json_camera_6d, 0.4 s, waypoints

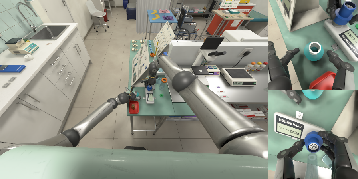R 140 -17 873, 0 60 80, -42 -73 55, 45, tips 0 -31 144, 23 23 146, 0 32 147, -23 22 145. L 9 48 872, 38 -6 92, 85 42 -32, 79, tips 0 49 145, 23 -103 129, 0 -48 147, -23 -103 129. Base. Camera 760, 0 -59 -81
{"right": {"position": [0.140, -0.017, 0.873], "rotation": [-0.910, 0.332, -0.249, -0.415, -0.725, 0.549], "gripper": 0.045, "thumb": [0.000, -0.031, 0.144], "index": [0.023, 0.023, 0.146], "middle": [0.000, 0.032, 0.147], "ring": [-0.023, 0.022, 0.145]}, "left": {"position": [0.009, 0.048, 0.872], "rotation": [0.371, -0.904, -0.211, 0.849, 0.422, -0.318], "gripper": 0.079, "thumb": [0.000, 0.049, 0.145], "index": [0.023, -0.103, 0.129], "middle": [0.000, -0.048, 0.147], "ring": [-0.023, -0.103, 0.129]}, "base": [0.000, 0.000, 0.000]}

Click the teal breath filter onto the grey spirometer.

{"right": {"position": [0.139, -0.017, 0.876], "rotation": [-0.983, -0.149, 0.104, 0.182, -0.786, 0.591], "gripper": 0.031, "thumb": [0.000, -0.010, 0.138], "index": [0.023, 0.017, 0.144], "middle": [0.000, 0.016, 0.143], "ring": [-0.023, 0.017, 0.144]}, "left": {"position": [0.008, 0.048, 0.873], "rotation": [0.367, -0.907, -0.208, 0.853, 0.417, -0.315], "gripper": 0.080, "thumb": [0.000, 0.050, 0.145], "index": [0.023, -0.103, 0.129], "middle": [0.000, -0.048, 0.147], "ring": [-0.023, -0.103, 0.129]}, "base": [0.000, 0.000, 0.001]}
